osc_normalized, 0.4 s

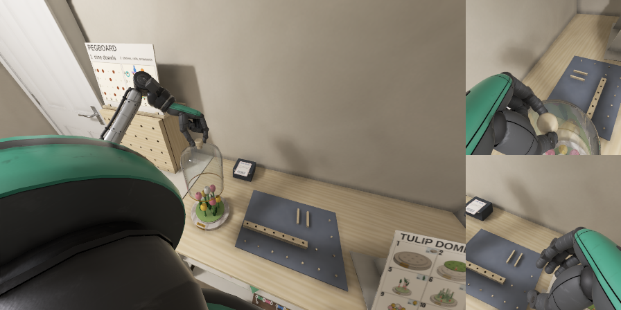R 421 -161 480, -18 38 -91, 91 42 -1, 30, tips 15 24 125, 21 69 126, 4 70 125, -12 70 122, -28 72 109. L 314 436 431, -13 -40 -91, -94 34 -1, 11, tips 15 -29 124, 15 -65 125, 7 -45 63, -10 -43 56, -22 -41 51. Base. Head 42 38. Camera 67 58 716, 58 53 -62, 67 -74 0

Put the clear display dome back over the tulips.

[0.000, 0.000, 0.000, 0.000, 0.000, 0.000, 0.38, 0.000, 0.000, 0.000, 0.000, 0.000, 0.000, 0.000, 0.000, 0.000, 0.000, 0.000, 0.000, 0.000, 0.000, 0.000, 0.005, 0.014, -0.378, -0.003, -0.009, -0.001, 1.00, 0.000, 0.000, 0.000, 0.000, 0.000, 0.000, 0.000, 0.000, 0.000, 0.000, 0.000, 0.000, 0.000, 0.000, 0.000, 0.000, 0.000, 0.000, 0.000, 0.000]
